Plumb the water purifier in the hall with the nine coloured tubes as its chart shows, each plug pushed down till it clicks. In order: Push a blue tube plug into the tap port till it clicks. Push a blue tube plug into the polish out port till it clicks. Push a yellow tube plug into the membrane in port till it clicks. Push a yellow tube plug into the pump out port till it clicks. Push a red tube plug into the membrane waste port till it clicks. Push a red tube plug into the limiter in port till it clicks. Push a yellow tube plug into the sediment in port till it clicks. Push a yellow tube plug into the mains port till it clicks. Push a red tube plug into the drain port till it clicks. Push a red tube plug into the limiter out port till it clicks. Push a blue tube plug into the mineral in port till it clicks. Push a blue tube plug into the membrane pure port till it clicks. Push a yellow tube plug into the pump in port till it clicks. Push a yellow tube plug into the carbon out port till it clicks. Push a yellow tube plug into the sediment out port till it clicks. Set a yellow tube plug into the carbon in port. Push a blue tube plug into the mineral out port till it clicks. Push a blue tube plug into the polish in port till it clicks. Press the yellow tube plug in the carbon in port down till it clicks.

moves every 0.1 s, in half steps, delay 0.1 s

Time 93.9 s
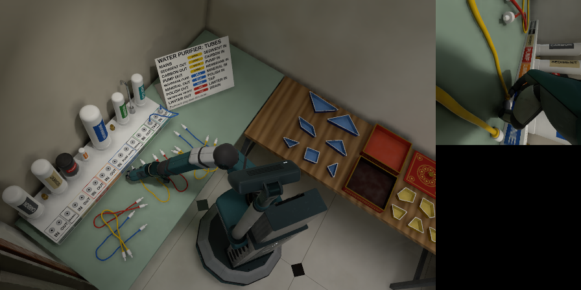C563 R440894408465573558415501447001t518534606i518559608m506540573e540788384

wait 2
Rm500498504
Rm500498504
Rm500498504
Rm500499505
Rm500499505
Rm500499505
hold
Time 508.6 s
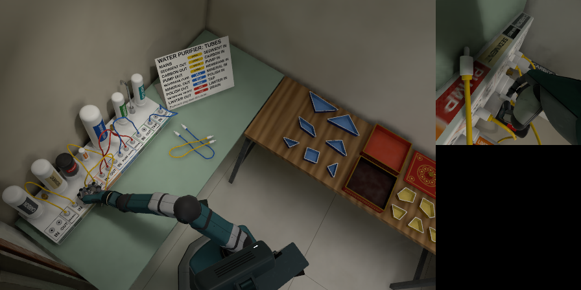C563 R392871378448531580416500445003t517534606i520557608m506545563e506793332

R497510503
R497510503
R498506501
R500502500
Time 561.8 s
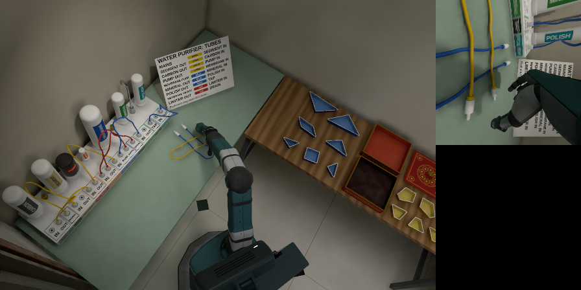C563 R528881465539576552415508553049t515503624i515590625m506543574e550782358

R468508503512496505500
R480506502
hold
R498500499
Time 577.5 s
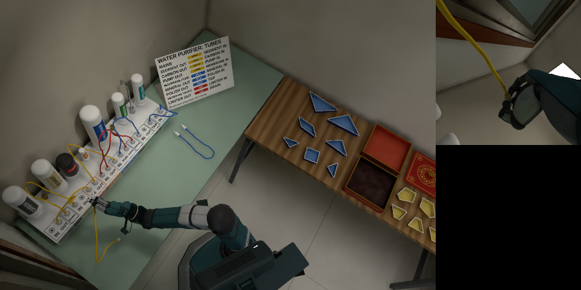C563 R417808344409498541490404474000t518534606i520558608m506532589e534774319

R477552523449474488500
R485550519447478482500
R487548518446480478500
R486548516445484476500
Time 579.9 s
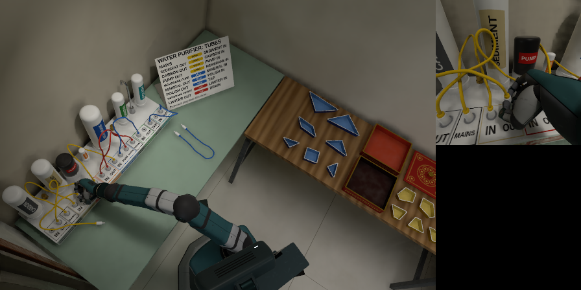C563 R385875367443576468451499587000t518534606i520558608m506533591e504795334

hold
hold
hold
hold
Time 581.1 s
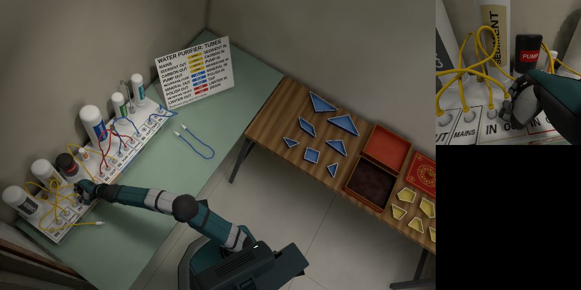C563 R384876366443576468450499587000t518534606i520558608m506533591e503796334

hold
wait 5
R497506490
R499508490
R500510492
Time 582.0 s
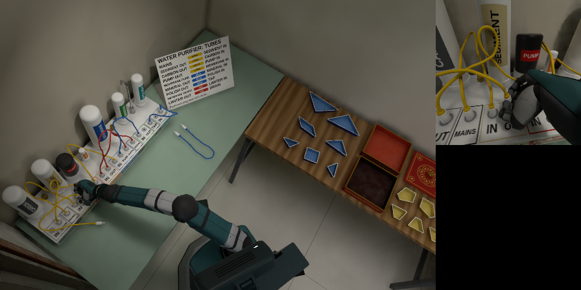C563 R384877366443576468450499586000t518534606i520558608m506533591e503796334

R498508492
R496508495
R496510495
R498512494
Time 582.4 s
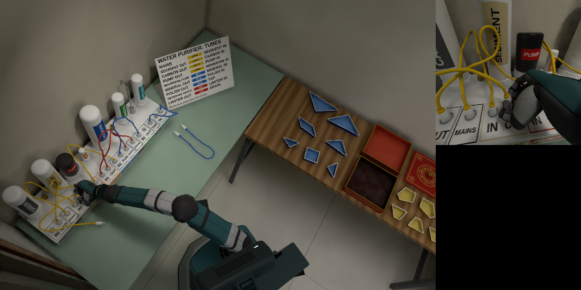C563 R384877366443576468450499586000t518534606i520558608m506533591e503797334

R498514494
R498514494
R498514494
hold
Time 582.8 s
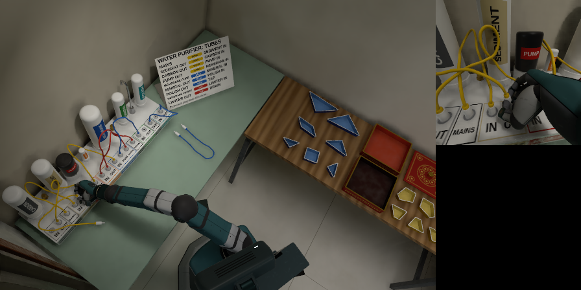C563 R384878366443576468450498586000t519534606i520558608m506533591e503797334

R498512492
hold
hold
hold
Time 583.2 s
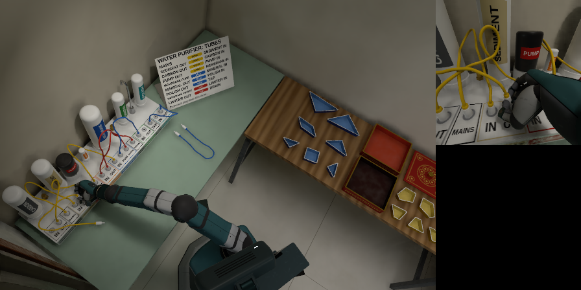C563 R384878366443576468450498586000t519534606i520558608m506533591e503797334

hold
hold
R500510494501498496500
R502510493502496493500
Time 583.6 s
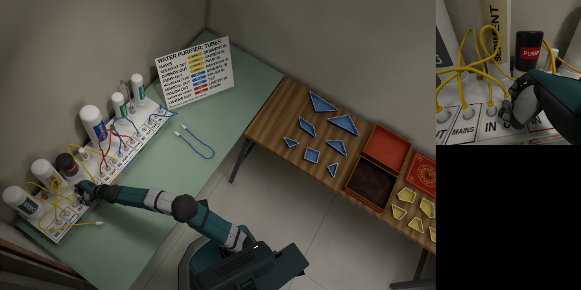C563 R384878366444577468449498586000t520534606i520558608m506533591e503797334

R503510495502496493500
R505510495502496491500m500500496
R507512496502496491500m500500495
R507512496504494491500m500500494
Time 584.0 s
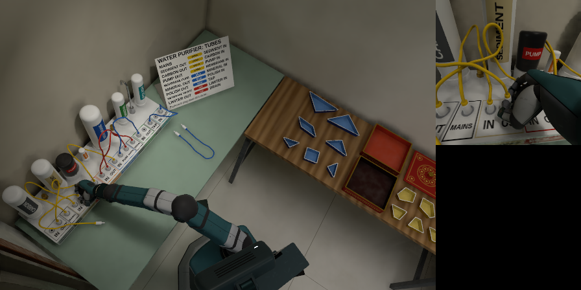C563 R385879366449580469447499584000t520534606i520558608m505533589e503797334

R508512498504494491500m500500499
R508512498502496491500m500500502
R507512496500498494500m500500503
hold
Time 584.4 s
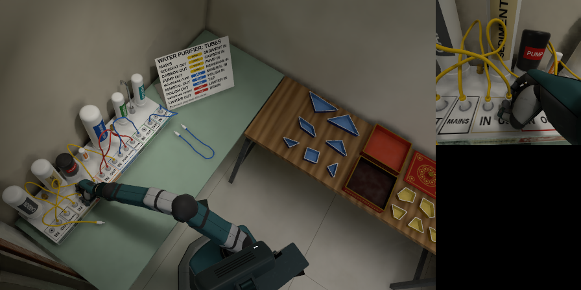C563 R386879367454583469444499583000t520534606i520558608m505533587e503797335

hold
R502510491
hold
hold
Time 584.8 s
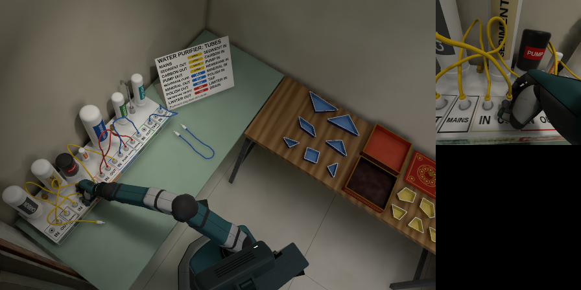C563 R386879367455584469443499582000t520534606i520558608m505533588e503797335

hold
hold
hold
hold
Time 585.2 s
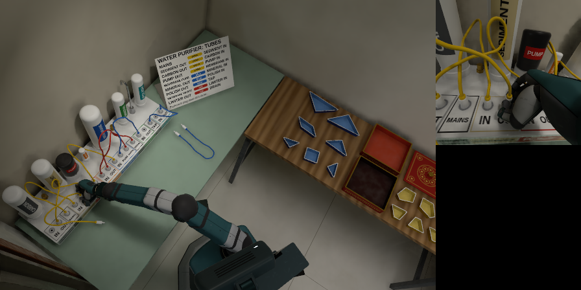C563 R386879367455584469443499582000t520534606i520558608m505533588e503797335

hold
hold
hold
R501516489500498500500t498504499i499496498m501510486
R501524487t499510495i501490494m501509485
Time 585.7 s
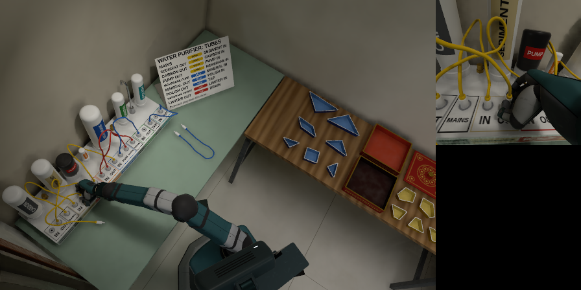C563 R386879367455584470443499582000t520534606i520558608m505533588e503797335

R501530487500498500500t500516491i502484490m501507487
R501532489t501518490i503482489m501501495
R502532491m500500497
R504532493t500517491m500500497
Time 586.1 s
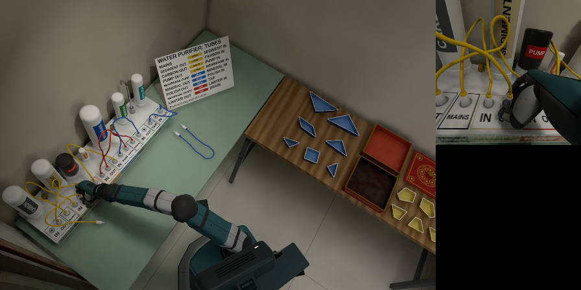C563 R386881366454584471442497581001t520534605i519559608m506541572e502797335

R504530493m500500497
Rm501500497
hold
R504526493m500500497
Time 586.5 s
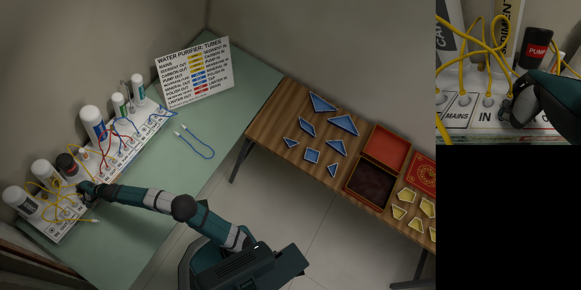C563 R386882367454584471442496581001t520534606i519559608m506542568e502798335

hold
hold
Rm500501498
hold
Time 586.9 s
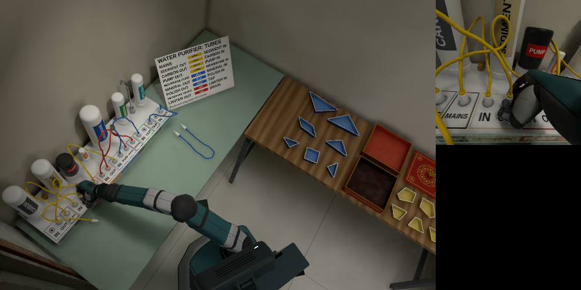C563 R386882367454584471442496581001t520534606i519559608m506542566e502798335

hold
Rm501501498
hold
hold
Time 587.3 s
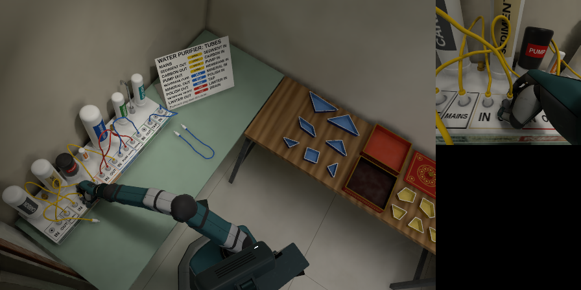C563 R386882367454584471442496581002t521534606i519559608m506543564e502798335

R504518493m500501499
R504504491
R504498491496502499500
hold
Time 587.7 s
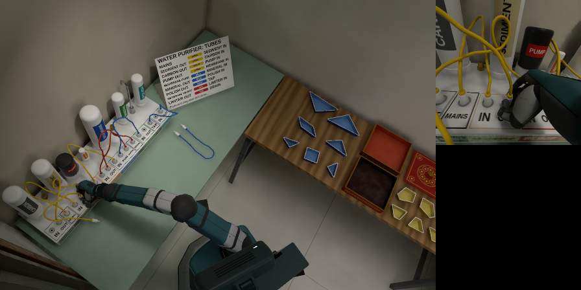C563 R386881367455584470442498581002t520535606i519559609m506545563e502797335

R502500491
hold
hold
hold
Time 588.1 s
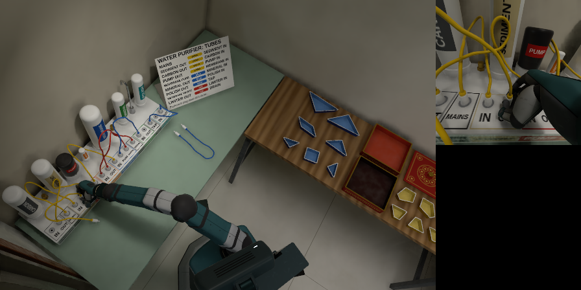C563 R386881367455584470442498581002t520535607i519559609m506545563e502797335

hold
hold
hold
hold
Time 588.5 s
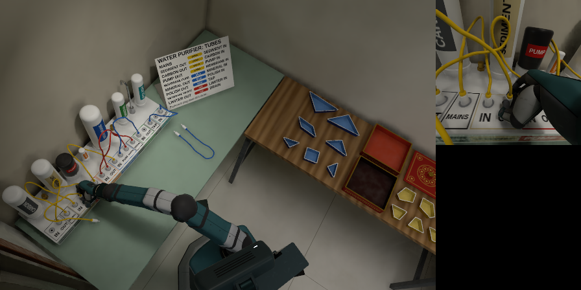C563 R386881367455584470442498581002t519535607i519559609m506545563e502797335

Rt500518490
Rt500515491i503484489m500500501
Rt499506497i501494494m500499505
Rt498495499i499505497m500498508
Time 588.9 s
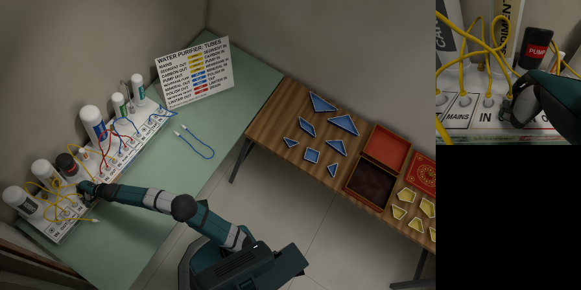C563 R386881366455584470442498581002t519535607i518559610m506544564e502797335

Rt499492500i499508498m500500506
Rt499490501i499509499m500501508
Rt499494500i499507500m500501507
Rt500498500m500501507
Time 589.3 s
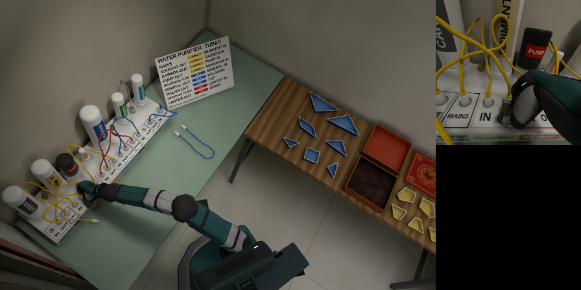C563 R387881366455584470442498582014t517527607i517567607m506543572e503797335

Ri500502500
R498498494
R501488498
R503478497498502501500i500500501m500501500
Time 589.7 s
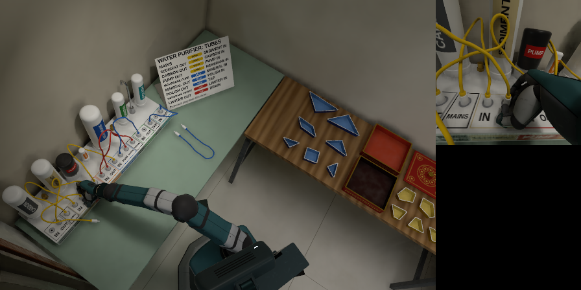C563 R387880367455584470442498582016t517526606i517570607m506544577e503797335

R504470499i500498501
R510462497m500501499
R516456498i500498500
R526458495498502499500m500500499
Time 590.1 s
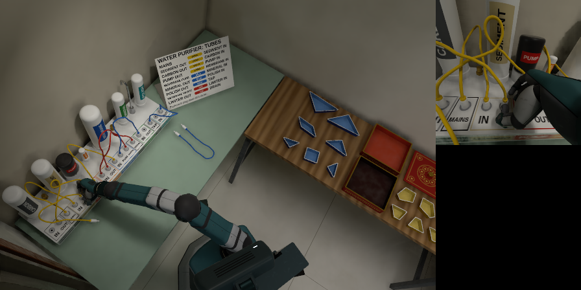C563 R389874367455584470443499582015t517526607i517568608m506544576e506794334

R535468490i500499499
R539478483495502495500
R541488478490504493500m500500499
R540500474486508487500i500501500
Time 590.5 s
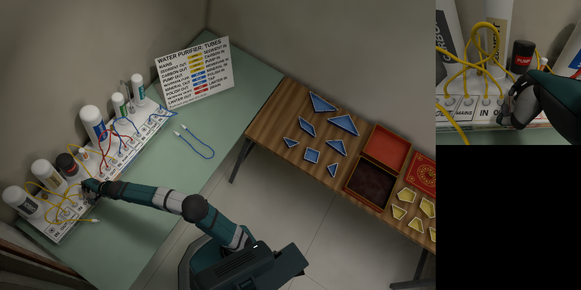C563 R396869364456584468445503584014t517526606i517567607m506544575e512788332

R537506471483508484500
R533506470482510482500
R529506471482510482500
R522508475482512482500
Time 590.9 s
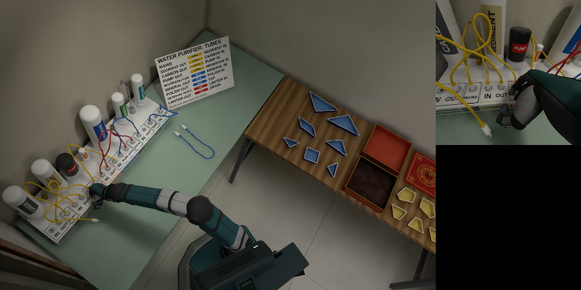C563 R404870358463584460452519586015t517526606i517568607m506544574e516785330

R516510477483512484500
R513516480485512484500
R512522482485512484500
R508526483485514484500
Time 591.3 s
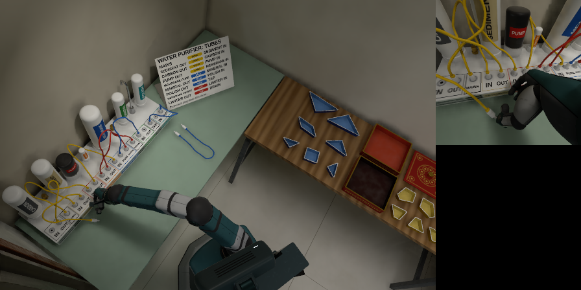C563 R408873353468583454464535586015t517526606i517568607m506544574e515785328

R506530484486514481500
R504534484486514481500
R502536485487516483500
R499526490490512488500
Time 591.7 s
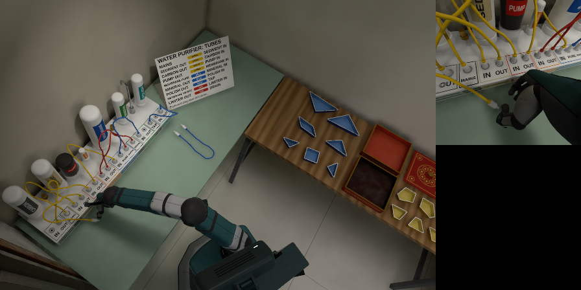C563 R409879349474581448479547585015t517526606i517568607m506544574e511788329

R501512496
R502502499499500498500
hold
hold
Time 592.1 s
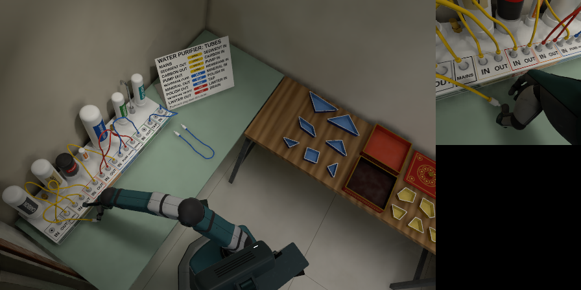C563 R409882348475581447484551585015t517526606i517568607m506544574e508790329

hold
R500500500
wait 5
R500498500
hold
hold
Rt500499500i500501500
R496500499499500498500
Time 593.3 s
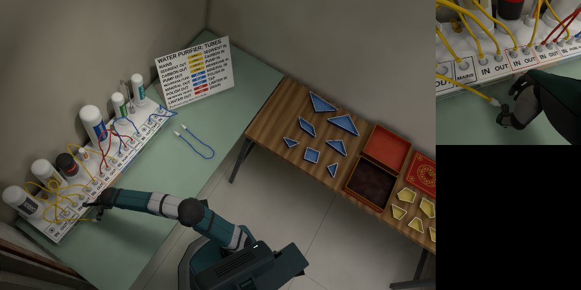C563 R409882348475581447484551585015t517526606i517568607m506544574e508790329

R489502497498498494500
R486504496498496492500
R487504498498496494500
R489506497499498496500
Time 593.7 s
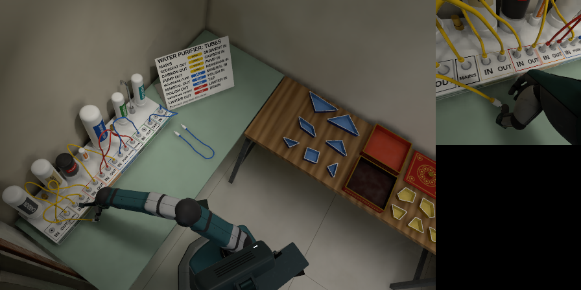C563 R407882347480581446484552584016t517525606i517568607m506544574e506792329

R491506496499498496500
R490506495499498496500
R492506494499498498500
R494508493499498498500
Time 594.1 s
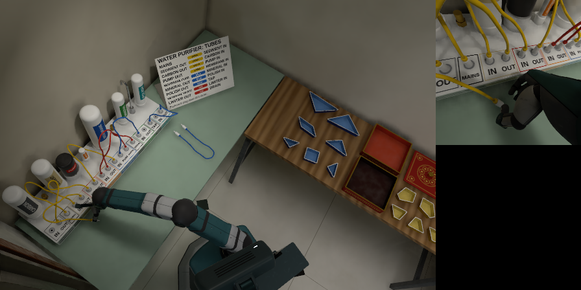C563 R405884347483582445485553583016t517525606i517569607m506544574e503795330

R496510493
R496512493500498500500
R498512492
R498512492
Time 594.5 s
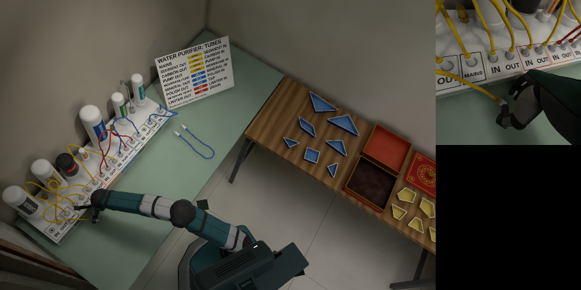C563 R404886345484582445484553583016t517525606i517569607m506544574e501797329

R498514492500498500500
R498514492
R498514492
R498512494
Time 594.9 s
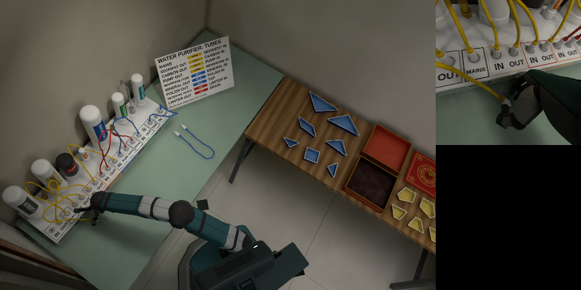C563 R403889343485582444483553583016t517525606i517569607m506544574e500798329

R496512495500498500500
R496512493
R498512492
R499508496
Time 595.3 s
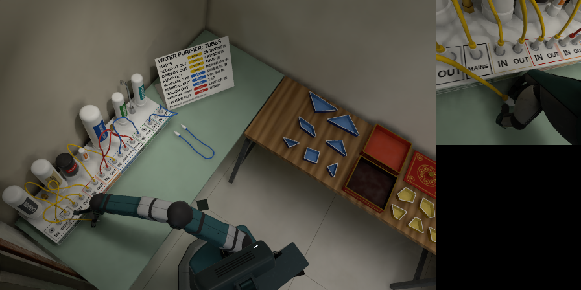C563 R403891342485582444482553583016t517525606i517568607m506544574e499799329

hold
Ri499501501
hold
Rt500505500i500497501
Ri500496501
hold
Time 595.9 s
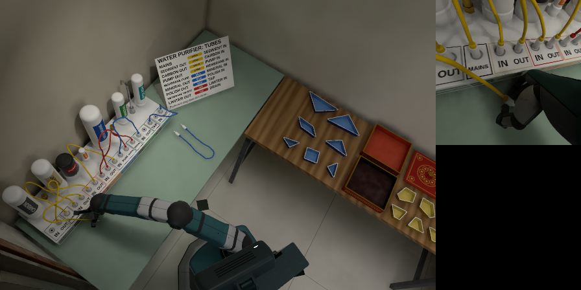C563 R403892342485582445482553583014t517526607i517567607m506544574e499799329

Rt500503500i500496501
Ri500495500
Rt500502500
Rt500503500i500497500
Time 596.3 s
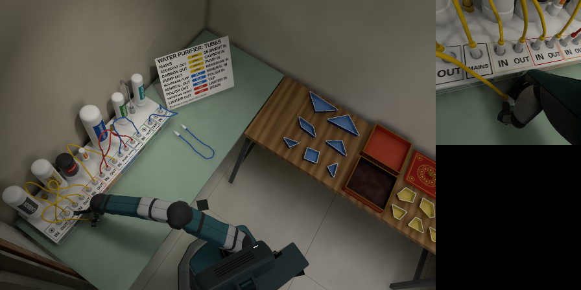C563 R403892342485582444482553583007t517531607i518561608m506544574e499800329

Rt501504497i501495497m500500499
Rt501510494i502489493m500500497
Rt502515491i504485490
Rt501514493i503486491m500500497
